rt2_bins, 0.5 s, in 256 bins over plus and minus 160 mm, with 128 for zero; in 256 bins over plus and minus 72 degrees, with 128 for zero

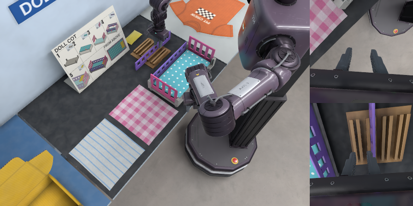R 502 -248 114, 0 0 -100, 82 -57 0, 23. L 304 178 138, 0 0 -100, -99 -15 0, 40. Base. Camera 446 789 1203, 4 -51 -86, -100 -8 0

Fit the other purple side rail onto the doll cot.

0 148 115 104 128 128 128 202 128 128 128 128 128 128 163 128 128 128
